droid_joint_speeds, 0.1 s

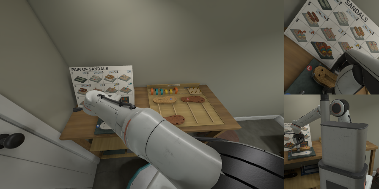R joints -91 14 103 -54 51 55, 133 615 844, 3 -2 -100, 68 73 1, 34, tips 21 28 177, 21 105 179, 9 63 91, -15 60 80, -31 59 73. Torso joints 328. Base. Head 43 46. Camera -2 213 1395, 51 47 -72, 68 -73 0

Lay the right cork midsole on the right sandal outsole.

[0.00, 0.00, 0.00, 0.00, 0.00, 0.00, 0.73, 0.000, 0.000, 0.000, 0.000, 0.000, 0.000, 0.000, -0.013, 0.021, 0.011, -0.021, 0.017, 0.011, -0.016, 0.045, 0.000, 0.000, 0.000, 0.00, 0.00, 0.00]
